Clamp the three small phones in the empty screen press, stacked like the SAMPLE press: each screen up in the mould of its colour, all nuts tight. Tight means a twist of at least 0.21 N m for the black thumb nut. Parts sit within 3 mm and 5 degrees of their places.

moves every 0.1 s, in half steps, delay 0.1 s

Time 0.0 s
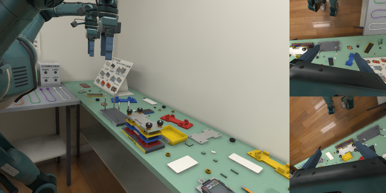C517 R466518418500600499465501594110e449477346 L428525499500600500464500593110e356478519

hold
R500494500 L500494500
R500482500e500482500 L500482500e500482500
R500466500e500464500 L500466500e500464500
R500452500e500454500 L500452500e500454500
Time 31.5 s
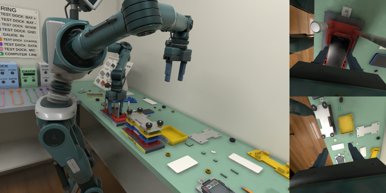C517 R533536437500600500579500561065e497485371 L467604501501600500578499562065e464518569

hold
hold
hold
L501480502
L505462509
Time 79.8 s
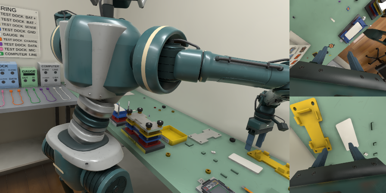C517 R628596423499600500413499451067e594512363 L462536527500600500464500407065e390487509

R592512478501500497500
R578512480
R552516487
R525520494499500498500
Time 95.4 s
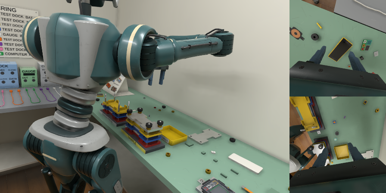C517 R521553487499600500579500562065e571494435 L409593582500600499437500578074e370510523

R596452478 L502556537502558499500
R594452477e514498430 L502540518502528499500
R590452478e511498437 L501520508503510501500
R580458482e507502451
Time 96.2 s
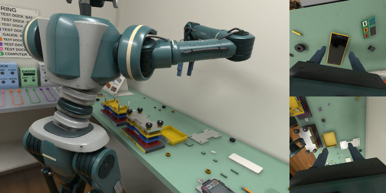C517 R552536479500600500579500562065e577496410 L409604589500600500469500595074e381521525

hold
hold
L499512498499498498500
L499524496499496498500
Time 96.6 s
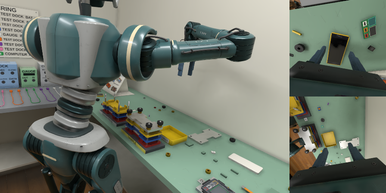C517 R553536479500600500579500562065e577496410 L409604589500600500468500595074e381521525

L499528496
L499522498
L500512500
hold
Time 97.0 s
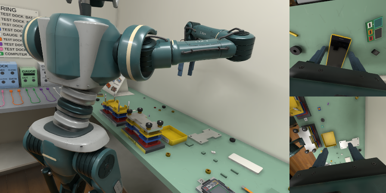C517 R553536479500600500579499562065e577496410 L409609588500600500467500594074e382524525

hold
L500500500
L500500500501500502460
L500500500501500502460
L500500500500500500460
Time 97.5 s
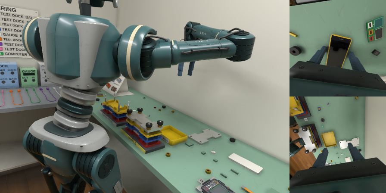C517 R553536479500600500579499562065e577496410 L409609588500600500467500594069e383525525

L500500500500500500460
L500500500500500500490
L500500500500500500490
L500500500499500498490
hold
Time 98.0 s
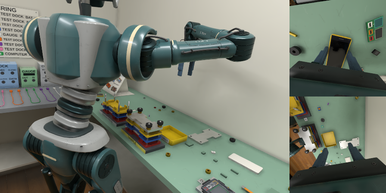C517 R553536479500600500579499562065e577496410 L409609588500600500467500594059e383525525

L500500500500500500500
hold
hold
hold
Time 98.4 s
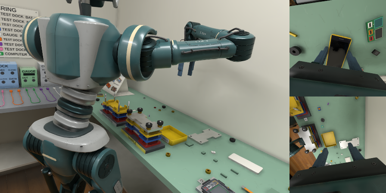C517 R553536479500600500579499562065e577496410 L409609588500600500467500594059e383525525

hold
L500480500
L503456495500502500500e480464503
L511434482500512500500e464444499
L520422464500522500500e453440497
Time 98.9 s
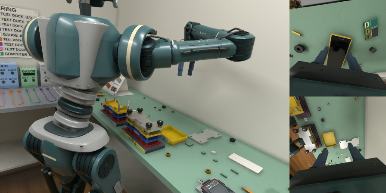C517 R553536480500600500579500562065e577496410 L410604588500600500468500595059e381522525

L533430442499536498500e448444490
L543444427499546498500
L548452416498552501500
L549456414498554501500
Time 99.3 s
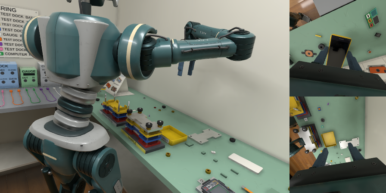C517 R552536479500600500579499562065e577495410 L417590575500600501496499600059e370510523

L553458413498552501500
L553462413498550501500e492472494
L554466415499546498500e501472497
L556468414499542498500
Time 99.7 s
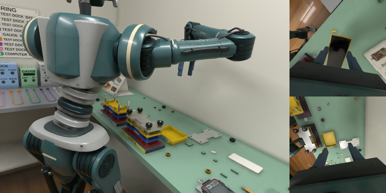C517 R552536479500600500579500562065e577495410 L428581556500600501533499594059e366504521

L557470413498538501500
L557472413498534501500
L560476415498530501500
L560480415500526500500
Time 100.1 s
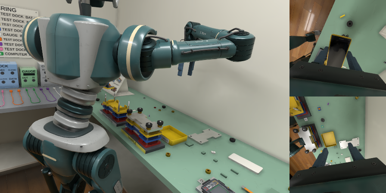C517 R553536479500600500579500562065e577496410 L439575538500600501557500582059e369500522

L562482414499522498500e548482511
L561484412497520499500e561482511
L562486414498518501500e567484511
L562488414500516500500e573488509
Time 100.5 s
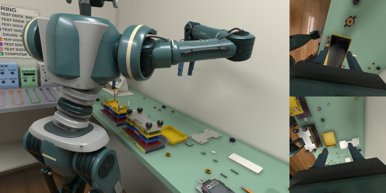C517 R552536479500600500579499562065e577496410 L452572520500600500570500572059e379496524

L562496416499516498500e576492506
L556512422499516498500
L538542445498510501500
L519566475
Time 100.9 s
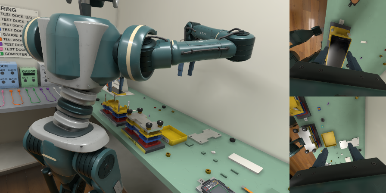C517 R553536479500600500579500562065e577496410 L465573503500600501577500563059e395495525

L504564492499502498500
L499544498
L500520500500500500500
L501506502
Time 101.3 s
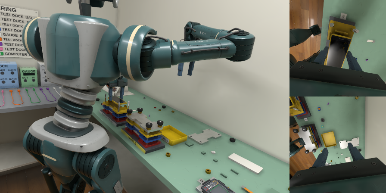C517 R552536479500600500579499562065e577496410 L466585501500600500578500562059e401502526

hold
hold
hold
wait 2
L498510501
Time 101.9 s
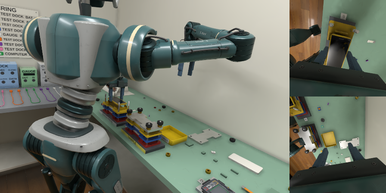C517 R553536479500600500579500562065e577496410 L466585501500600500578500563059e401503526

L496520501501500497500
L496524501e500506500
L498520501
L500518500
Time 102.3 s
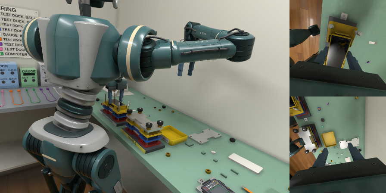C517 R552536479500600500579500562065e577496410 L465589501501600501578499563059e401504526

L499516498
hold
L500502500
hold
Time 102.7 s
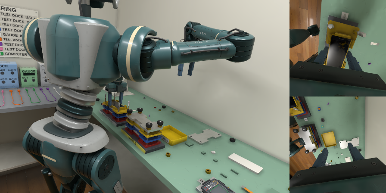C517 R553536479500600500579499562065e577496410 L465591501501600501578499563059e402505526

hold
L500502500500500500514
hold
hold
hold
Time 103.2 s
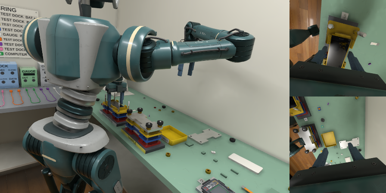C517 R553536479500600500579499562065e577496410 L465592501501600501578499563072e402506526

hold
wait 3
R513512489500500500508 L500478500
R527528474 L495454504
R543546458 L480432515500504500500
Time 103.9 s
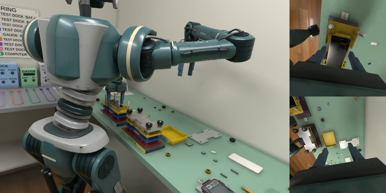C517 R553537479500600500579499562068e577497409 L465590501501600501578499563073e401505526

R552556449500498500500e502532432 L458426527500508500500
R559564442e498536425 L439426539500512500500
R559568438500498500500e492538420 L427432548501514502500
R561568437 L424438551501514502500
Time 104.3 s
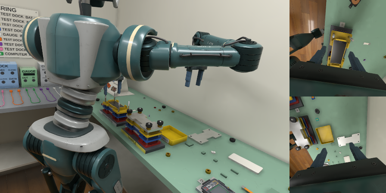C517 R564548469500600500578500562073e577504395 L457575506501600501581498559073e388496525

R562566439500498500500 L424438551501514502500
R563566441 L422440549499514503500
R564568439500498500500 L422438549499514503500
R564566439 L422438551500514500500
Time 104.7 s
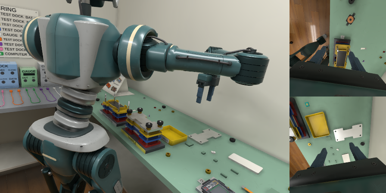C517 R577563455500600500577500563073e574510380 L441562517501600501587499550073e367492520

R564566439 L422438551501514502500e427494457
R564566439499498498500e481516462 L422438551501514502500e437494458
R563566441e484516470 L425438553501514502500
R563566441 L428442549501514502500
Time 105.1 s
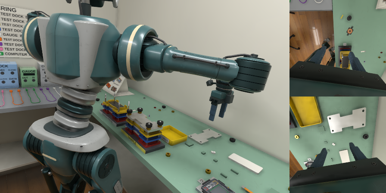C517 R590577442499600500577500564073e570514370 L424549528501600500592499540073e351491511

R562568439500498500500 L434448543501512502500
R562566439 L450462534501508502500
R562566439499498498500 L468474523501506502500
R559562444 L485488511
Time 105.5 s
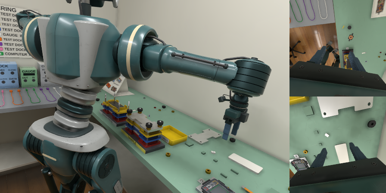C517 R603591429499600500576501565073e567515367 L411538536501600500595499532073e343493505

R553556451 L495496504
R535546465
R518534484
R505518496
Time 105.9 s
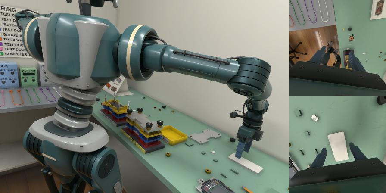C517 R613603419499600500575500566073e569514369 L409536538500600500595500531073e343493504

hold
hold
hold
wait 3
R502512499
